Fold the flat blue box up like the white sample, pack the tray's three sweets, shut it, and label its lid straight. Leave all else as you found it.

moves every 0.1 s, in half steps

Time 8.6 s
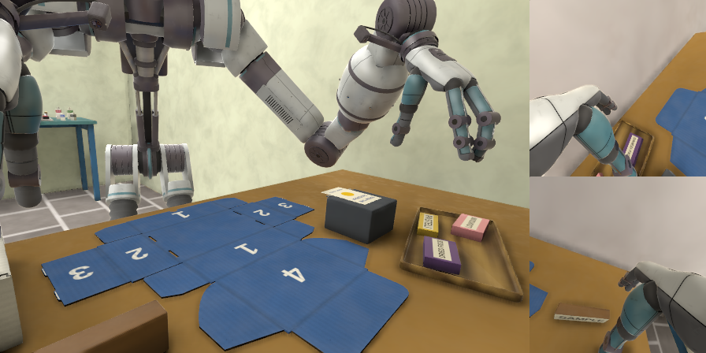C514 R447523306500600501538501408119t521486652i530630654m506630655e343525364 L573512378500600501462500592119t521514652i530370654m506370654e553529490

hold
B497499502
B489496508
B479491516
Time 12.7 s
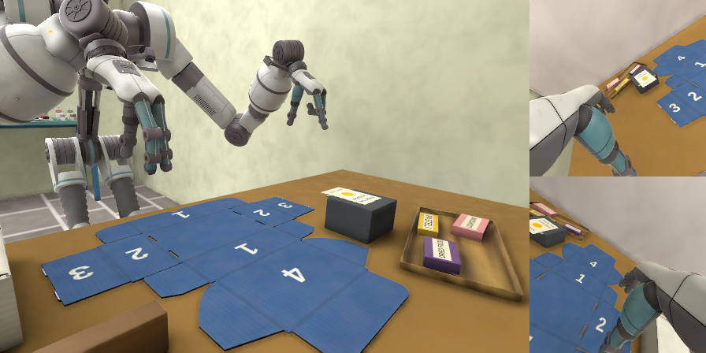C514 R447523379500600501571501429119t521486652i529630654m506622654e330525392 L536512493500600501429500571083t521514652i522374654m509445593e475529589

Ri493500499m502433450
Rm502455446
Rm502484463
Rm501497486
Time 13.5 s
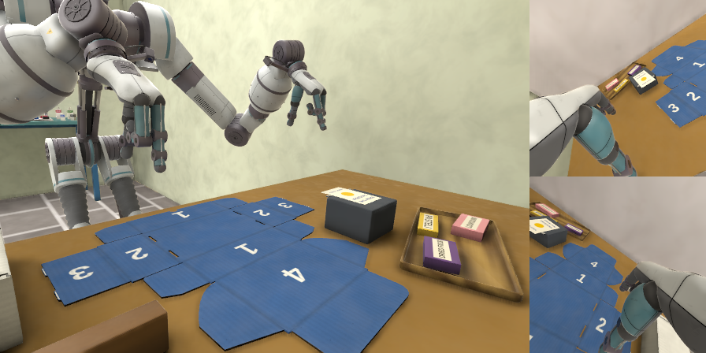C514 R448523378500600501573501431077t521489653i521619656m508554593e329525392 L536513492500600500431500573077t521511653i522381656m509445593e475529588

R509506488500474496500t500510501i500493499 L489514448496526500500t500490501i500507499
R508508483500468496500t500510500i500494498 L486516436496532500500t500490500i500506498
R511508479500464493500t500510500i500493499 L485518427493536500500t500490500i500507499
R512508481500462493500t500510500i500492500 L484520425493538500500t500490500i500508500
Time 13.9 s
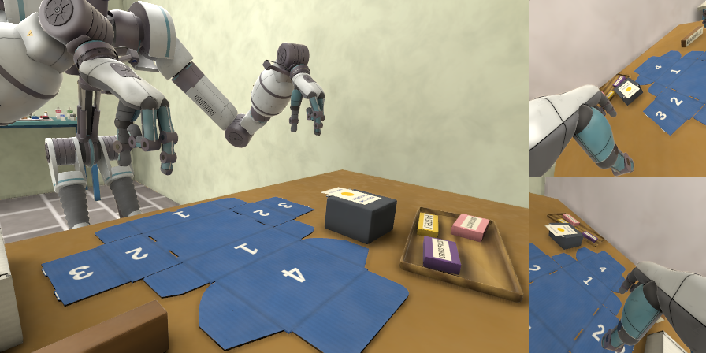C514 R450525375503600501587498450060t522502653i521610654m508554593e325523390 L533516478500600497450502587060t522498653i522390654m509445593e477529583

R512510481500462493500t500510500i500490496 L484520425493538500500t500489500i500510496
R512508481500462493500t500510498i500494497 L485518427493538500500t500490498i500506497
R513510480501462494500t500510492i500495493 L485520427493538500500t500490492i500505493e506506449
R513508480501462494500t501506499i501494498m500500499 L485520427493538500500t500494499i500506497m500500499
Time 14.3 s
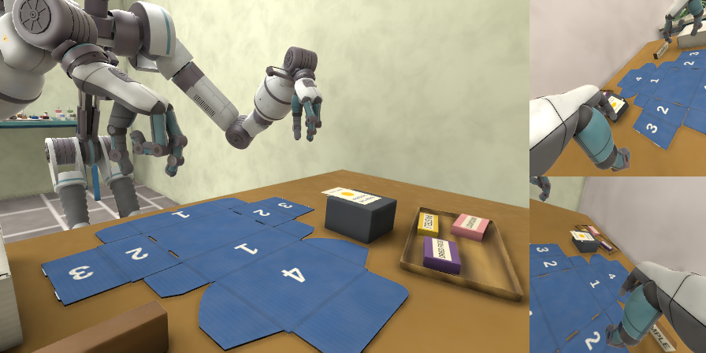C514 R453527372506600502597494475041t522516649i522600649m508554593e322521388 L530520463498600493476506597041t522484649i522400649m509445593e479530574

R511508479500462493500t500497503i500500499m500500499 L484520425494538501500t500503503i500500499m499500500
R511510479502462492500t500498501i500501498m500500501 L484518425494538501500t500502501i500499498m500500501
R512510481503462493500t500500499m500500501 L485518427493536500500t500502500i500499498m500500501
R515508482501462494500t499500500i500500498 L485520427493536500500t500500499
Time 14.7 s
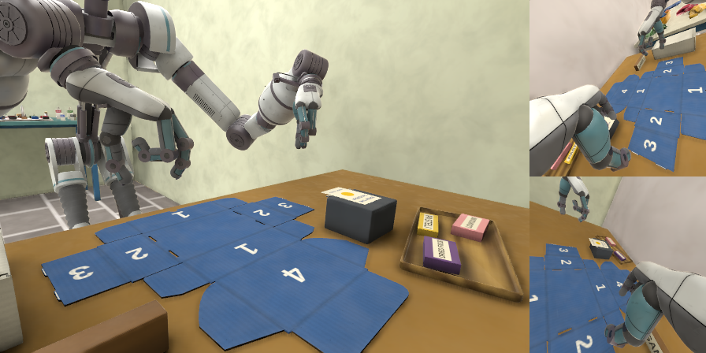C514 R455529368510599505599490502042t522514651i522599647m508554593e322518386 L526524448496599490502510599043t522487651i522401647m508445593e481529562

R515508482500462493500t500502496 L485520427493538500500t500497494
R513510483500462493500t501507499i501494500m500500499 L484518425493538500500t501491499i501507499m500500498
R512510481501462494500t500499501i500499500 L485520427493536500500t500501501i500499501m500500499
R512508481500462496500t500499498i500501500 L484520428494536501500t500500497i500498500
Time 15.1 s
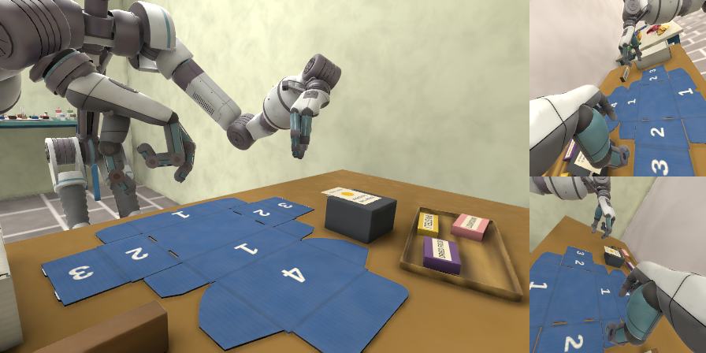C514 R458530364513599508595485529040t522516651i522597646m508554593e327516384 L523528432493599487529514595039t522483650i522403647m508445592e483527549

R512514481500464496500t500498496 L486526431494536501500t500502496m500500501
R513522483500464496500 L486530436493536500500
R511536484500466496500t500501497m500500501 L490542445494534499500t500500498
R511546484500468496500 L492552453494532499500
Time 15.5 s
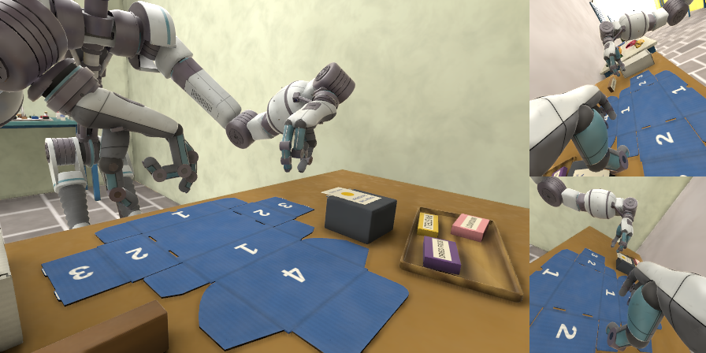C514 R460534361515598511585482549040t523516646i522599646m508554593e335513384 L520534421489598486549518585040t522483646i522401646m508445593e484523535

R509562485501470497500 L494566464496530500500
R511572484501470497500 L495574473496528500500
R510572486499474498500 L497570480497524499500
R508560490499480498500 L498560485497518499500
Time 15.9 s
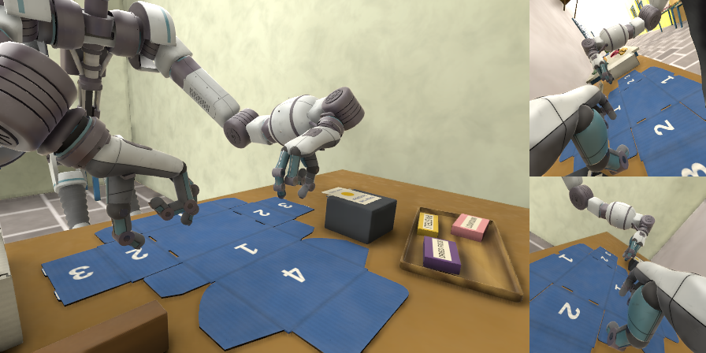C514 R463550358514598515571479567039t523517645i522599646m508554593e345513386 L519550414485598485567521572039t523483645i522401646m508445593e483522526

R503536493499488498500 L498536492497510499500
L498514497499504498500
L498500501
R498500501
